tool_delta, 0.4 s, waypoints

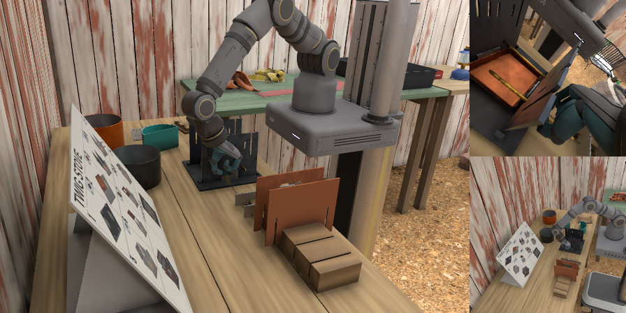R -18 459 897, -20 98 2, 93 19 30, 0, tips 15 31 91, 17 43 92, 6 38 52. Base. Camera 497, 1 41 91, 100 -3 0

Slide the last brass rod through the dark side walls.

R520500504500507499500t501510494i501490493m500500500 B500500500
